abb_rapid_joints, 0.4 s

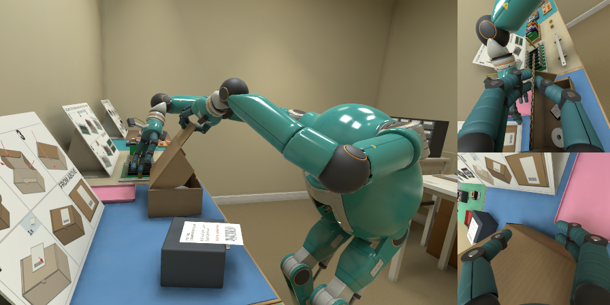R joints 120 52 -83 53 -53 58 -83, 741 -93 123, 29 59 -75, 30 -80 -52, 72, tips 0 -45 146, 12 43 147, -12 44 147. L joints 103 45 -41 91 -90 54 -142, 603 -95 242, 27 -86 -44, -78 7 -62, 0, tips 0 7 145, 12 -9 146, -12 -7 147. Torso joints 353. Base. Camera 775 679 325, -37 -91 -20, -93 36 7
T_ROB_R: MoveAbsJ [119.8,51.7,-83.4,53.1,-52.6,58.0,-82.9], vmax, fine, tool0;
T_ROB_R: g_MoveTo 71.5;
T_ROB_R: Set_thumb [0.0,-45.0,146.0];
T_ROB_R: Set_index [11.5,43.3,147.0];
T_ROB_R: Set_middle [-11.5,43.9,146.8];
T_ROB_L: MoveAbsJ [102.7,44.5,-41.4,91.4,-89.7,53.6,-142.1], vmax, fine, tool0;
T_ROB_L: g_MoveTo 0.0;
T_ROB_L: Set_thumb [0.0,6.8,145.0];
T_ROB_L: Set_index [11.5,-8.6,145.9];
T_ROB_L: Set_middle [-11.5,-7.5,146.8];
Set_torso [353.1];
Set_base [0.0,0.0,0.0];

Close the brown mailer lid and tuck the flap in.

T_ROB_R: MoveAbsJ [116.6,52.3,-82.5,55.6,-51.7,56.4,-83.5], vmax, fine, tool0;
T_ROB_R: g_MoveTo 72.2;
T_ROB_R: Set_thumb [0.0,-45.3,146.0];
T_ROB_R: Set_index [11.5,43.7,147.0];
T_ROB_R: Set_middle [-11.5,44.3,146.8];
T_ROB_L: MoveAbsJ [101.6,45.1,-41.6,93.6,-92.1,51.4,-142.5], vmax, fine, tool0;
T_ROB_L: Set_thumb [0.0,-7.8,137.5];
T_ROB_L: Set_index [11.5,1.1,141.7];
T_ROB_L: Set_middle [-11.5,5.4,141.0];
